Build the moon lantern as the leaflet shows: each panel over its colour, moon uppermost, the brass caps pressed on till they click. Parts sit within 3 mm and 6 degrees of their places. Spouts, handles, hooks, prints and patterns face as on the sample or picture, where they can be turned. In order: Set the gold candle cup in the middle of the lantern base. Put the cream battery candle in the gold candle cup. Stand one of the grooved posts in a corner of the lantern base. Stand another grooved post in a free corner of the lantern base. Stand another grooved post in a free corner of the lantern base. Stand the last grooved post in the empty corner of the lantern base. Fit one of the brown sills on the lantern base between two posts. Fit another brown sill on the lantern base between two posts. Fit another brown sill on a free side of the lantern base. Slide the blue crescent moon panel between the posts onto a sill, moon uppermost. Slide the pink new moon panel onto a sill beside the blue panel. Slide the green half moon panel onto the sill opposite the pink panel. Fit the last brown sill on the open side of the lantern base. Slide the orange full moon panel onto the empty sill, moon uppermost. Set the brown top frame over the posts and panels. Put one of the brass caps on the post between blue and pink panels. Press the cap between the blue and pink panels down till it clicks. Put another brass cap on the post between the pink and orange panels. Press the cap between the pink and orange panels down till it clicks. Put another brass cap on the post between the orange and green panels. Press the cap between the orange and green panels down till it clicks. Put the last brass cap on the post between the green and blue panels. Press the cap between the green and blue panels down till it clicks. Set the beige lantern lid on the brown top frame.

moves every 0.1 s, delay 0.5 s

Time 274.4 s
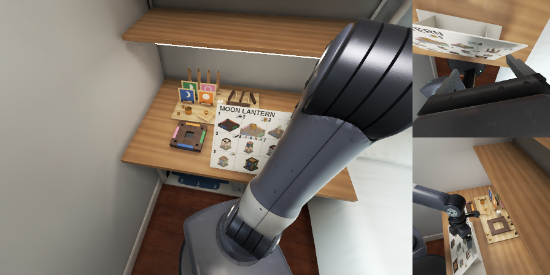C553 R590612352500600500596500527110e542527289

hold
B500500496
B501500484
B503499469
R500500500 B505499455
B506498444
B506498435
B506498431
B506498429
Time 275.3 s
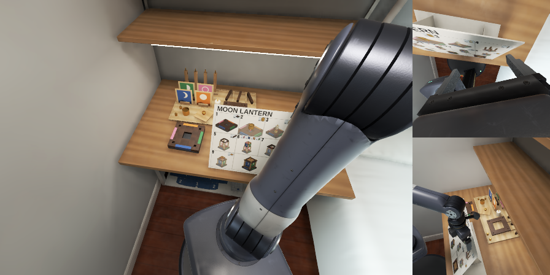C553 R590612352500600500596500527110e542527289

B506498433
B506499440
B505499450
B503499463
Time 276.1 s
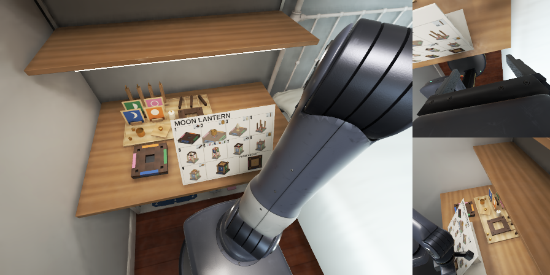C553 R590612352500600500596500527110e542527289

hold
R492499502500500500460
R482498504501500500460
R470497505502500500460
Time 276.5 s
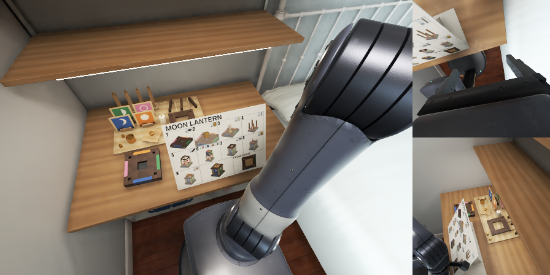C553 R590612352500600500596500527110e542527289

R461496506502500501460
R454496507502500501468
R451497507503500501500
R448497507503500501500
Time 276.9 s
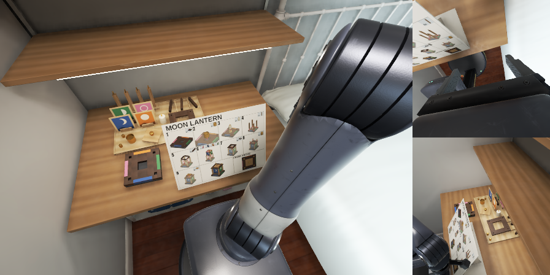C553 R588612353500600500596500527103e542527289

R448496508503500501500
R449497508503500501500
R449498508503500501500
R448498508503500502500
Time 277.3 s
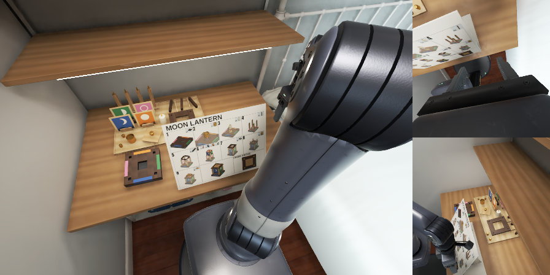C553 R570611356500600503596499527067e536525284

R449498509503500502500
R450499509503500501500
R449501510
R448503510502500501500
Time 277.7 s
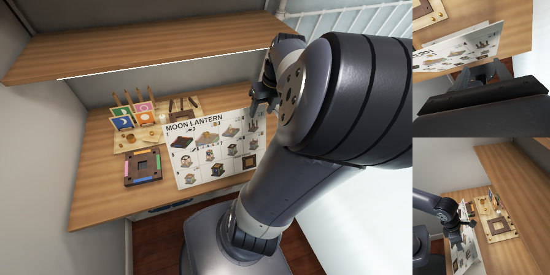C553 R547610360499600508596498527058e531524278

R450506510503500501500
R450510509503500501500
R450514508503500502500
R451518508503500502500
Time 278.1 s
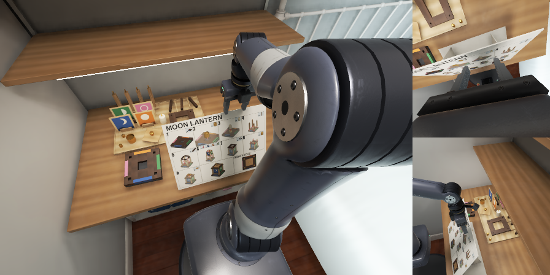C553 R525609364499599512596498527058e530524277

R452520508503500501500
R454522508503500501500
R455523507502500502500
R455524506502500502500
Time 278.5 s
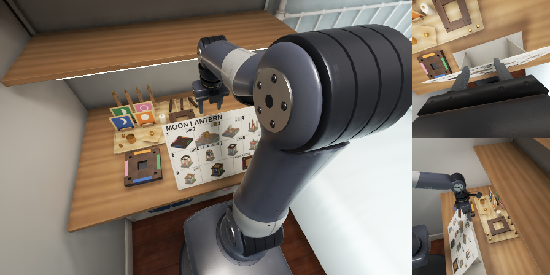C553 R503613368498599516596498527058e527525282

R454524505503500502500
R455523504503500502500
R455524503502499501500
R455524503503499501500
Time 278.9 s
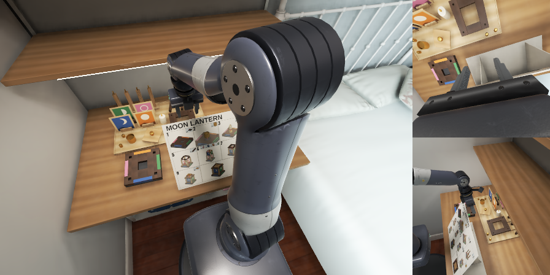C553 R482622371497598520596498526058e520527291

R455525502503500502500
R455524502502500502500
R456523502502499502500
R455524502503499502500
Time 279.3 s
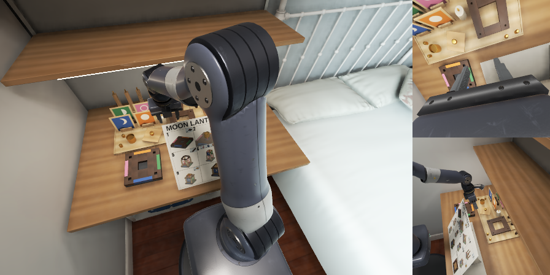C553 R462632374495597523596498526058e509531301

R455524502503500501500
R455524502503500501500
R456524502502500502500
R461521501502500502500
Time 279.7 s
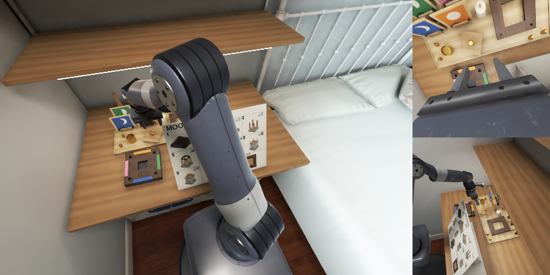C553 R442643375494596526596499527058e496539308

R466519500502499502500
R475514500502499501500
R483509500
R492504499501500501500
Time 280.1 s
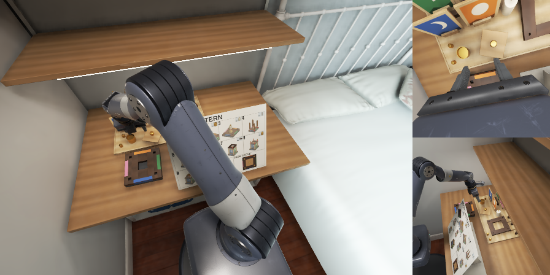C553 R422654376493595530596499527058e481550313

hold
hold
R501498500
R501500501
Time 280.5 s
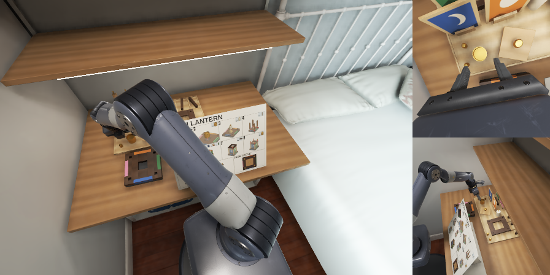C553 R408662377491594532596499527058e471561315

R502505505
R502512510
R501519513
R501523513
R501521511
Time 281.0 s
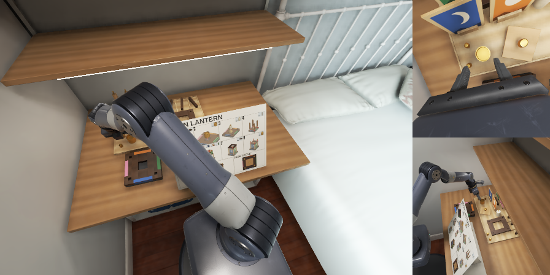C553 R406663377491594533596500527058e469563315

R500516507
R500508503
hold
hold
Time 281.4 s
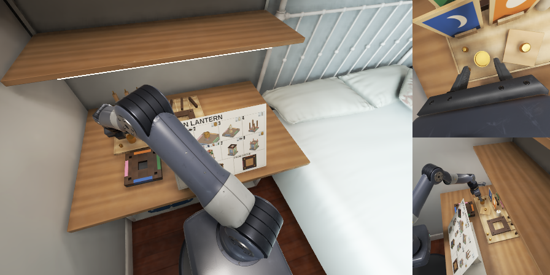C553 R407668381491594533596500527058e468567318

R501499499500500500460
R500499499500500500460
R500499499500500500460
R501499499500500500460
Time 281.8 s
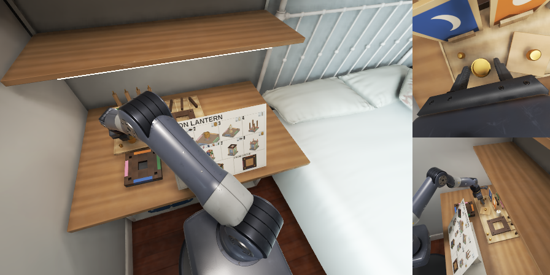C553 R407676384491594533596500527058e466573321

R501499499500500500490
R501499500500500500490
R501499500500500500490
hold
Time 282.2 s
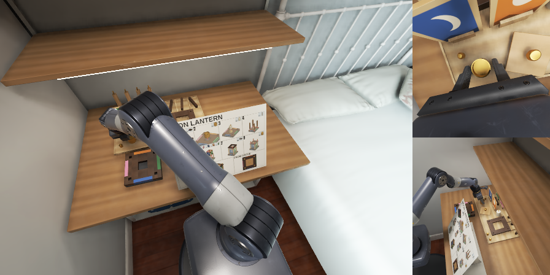C553 R406675384491594533596500527046e466573321

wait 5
R502498499
hold
R502498500
hold
hold
R501490499
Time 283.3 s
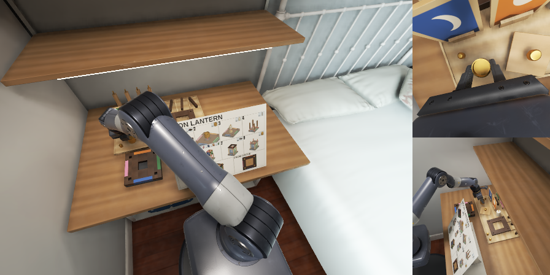C553 R406675384491594533596500527040e466573321

R501481498
R502475496
R505475492
R511481483
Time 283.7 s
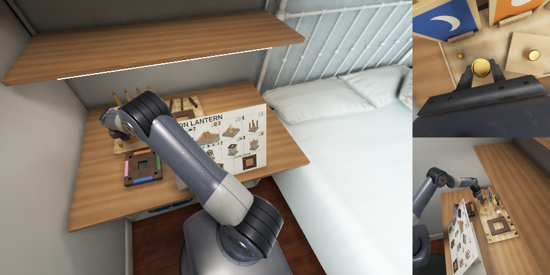C553 R407675384491594533596500527040e467573321

R517490473
R522497463
R525502458
R528503455
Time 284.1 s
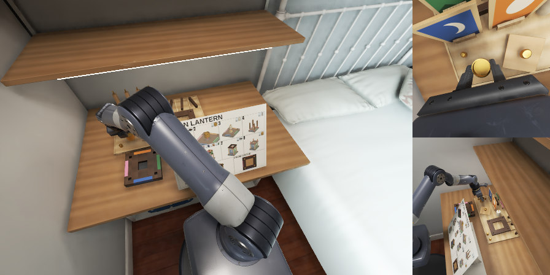C553 R407668383491594533596500527040e468569320

R529502456
R527501460
R525501465
R519500475499500500500
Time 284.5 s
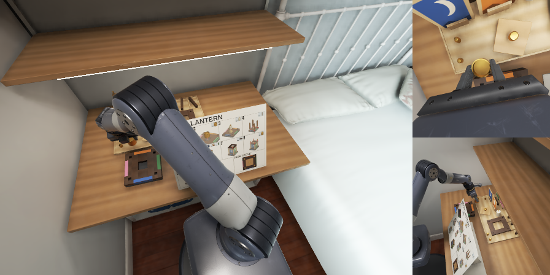C553 R415664370491594533596500528040e473558313

R513500482
R506500491
hold
R501499500
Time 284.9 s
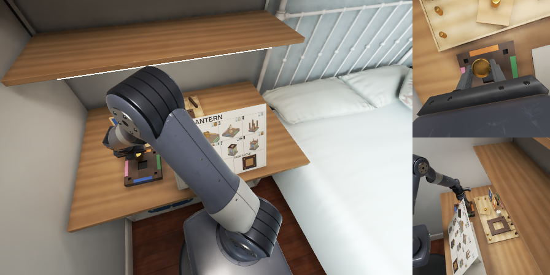C553 R426666352491594533596500528040e478548304

hold
hold
R500502500
R499505501
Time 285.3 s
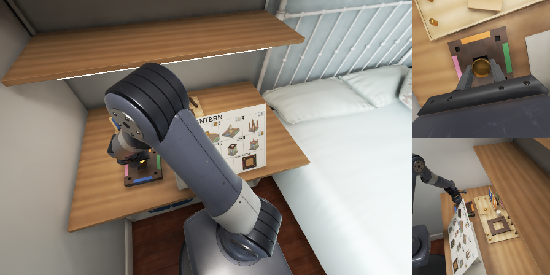C553 R430666346490594533596500528040e480544300

R499507501
R499506501
R499507500
R500509499
R501510499
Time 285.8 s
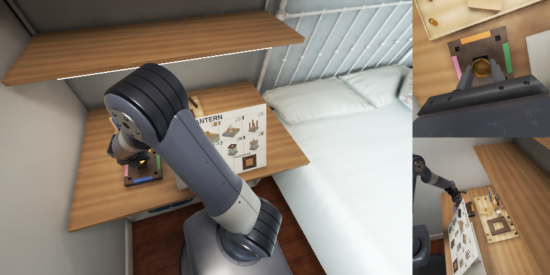C553 R430667346491594532596500528040e480545300

R501510500
R501506500
hold
hold
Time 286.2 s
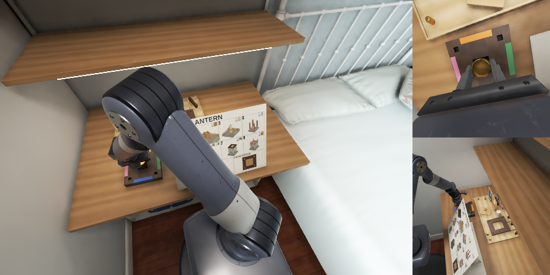C553 R429670346491594532596500527040e478547302

R501500500500500500513
hold
hold
R501499500
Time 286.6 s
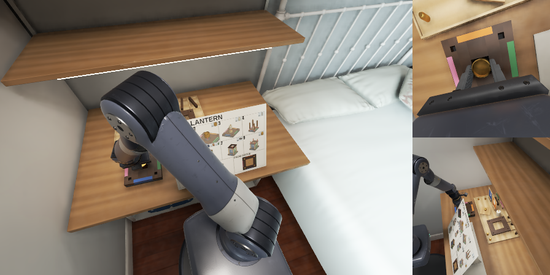C553 R429674346491594532596500527040e475549303

hold
hold
R501491498
R502481495
R503474493500498500500
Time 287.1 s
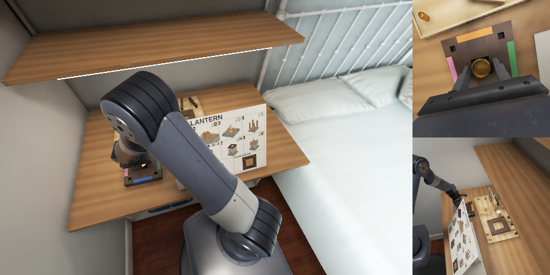C553 R429674346491594532596500528053e475549303

R503472495500496500497
R504474504500493500500
R505479515500490500500
R507488530500489500500
R509496542500488500500
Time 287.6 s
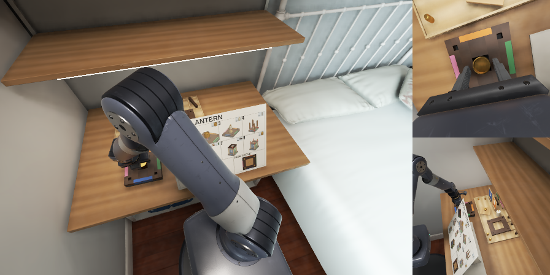C553 R430670345491594533596500528053e478547301

R510503548500488500500
R511506551500488500500
R512505552500488500500
R512503551501487500500
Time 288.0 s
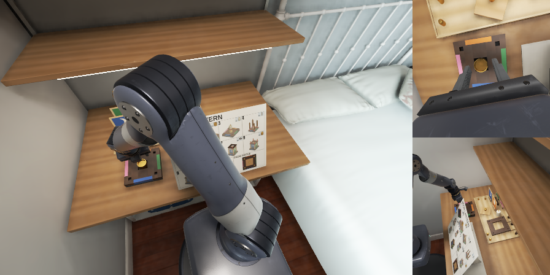C553 R431659349487594531592500540050e485541299

R511500551501486500500
R511497551501484500500
R512497550501483500500
R512498549501484500500
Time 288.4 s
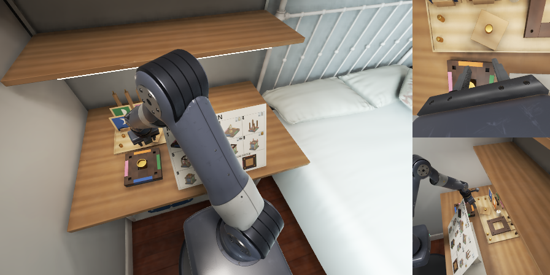C553 R436661370482594527583500555050e488544310

R511502545500485501500
R510504539500487501500
R508505529501490500500
R506503519501493500500
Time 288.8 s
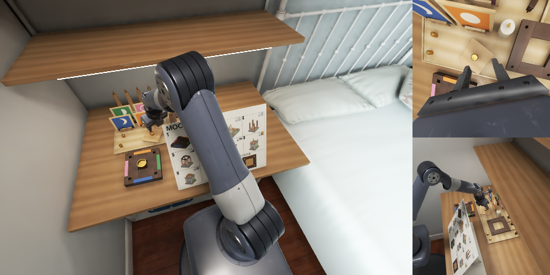C553 R440661392476594523569500572050e491551323

R503501509
hold
hold
R501499499
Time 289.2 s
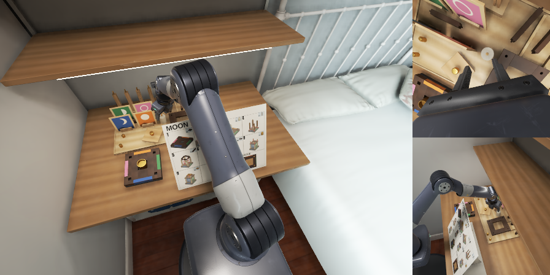C553 R445662411471594517553501585050e495562336

R501500500
R499506501
R496513502
R494520503
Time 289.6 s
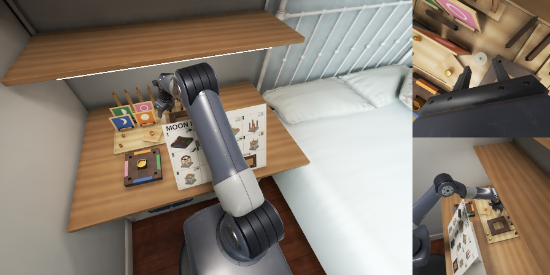C553 R446663414470594516549501587050e495566339

R493524503501500500500
R494521503
R496514502
R498507501
hold
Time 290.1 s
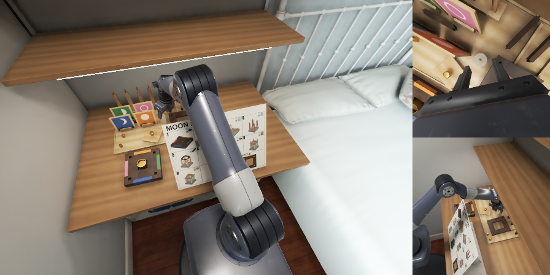C553 R445666415470594516549500587050e494568340

hold
R501499499500500500460
R501499499500500500460
R501499499500500500460
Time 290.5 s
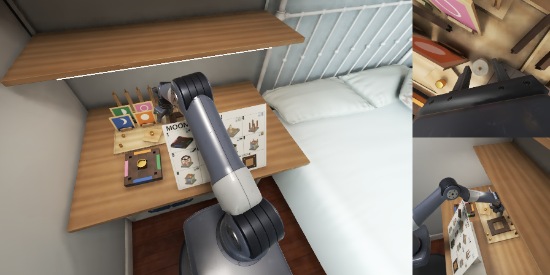C553 R442675417470594517549500587050e492575343

R501499499500500500460
R501499499500500500466
hold
hold
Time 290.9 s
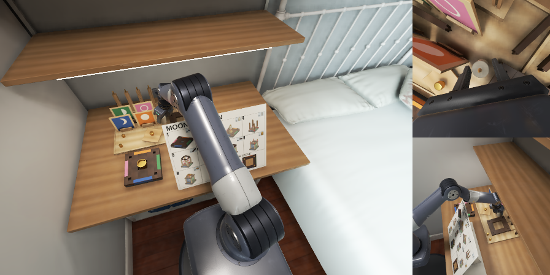C553 R442676417470594517549500587046e492575344

hold
R501491500
R501482499
R501474497500503500500
R501472493499507499500
R501475484499509499500
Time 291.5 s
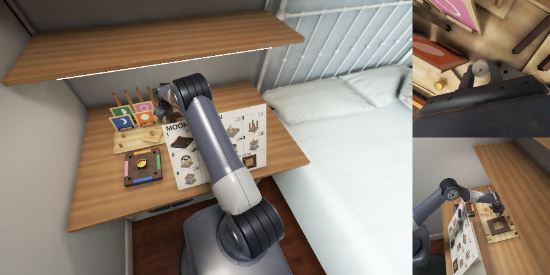C553 R442676417471594517549500587033e492575343

R502481473499511499500
R501488463499512498500
R500494454499512498500
R499498450499512499500
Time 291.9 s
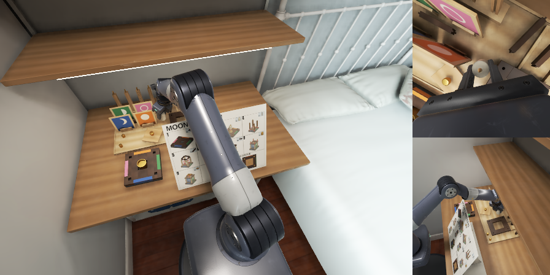C553 R442667416471594518552500585033e492571341

R497500450499512499500
R495501452499513499500
R493501451499514499500
R491500452499515499500
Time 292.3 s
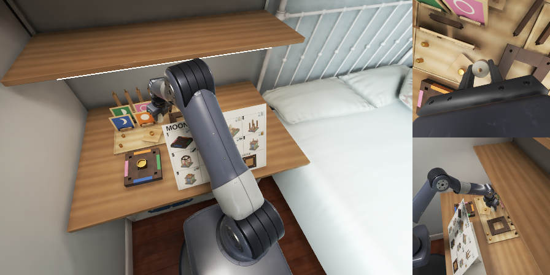C553 R442661403477595521565500576033e492560333

R489500452500515499500
R488500453501515500500
R488501453501515501500
R489501459501513502500
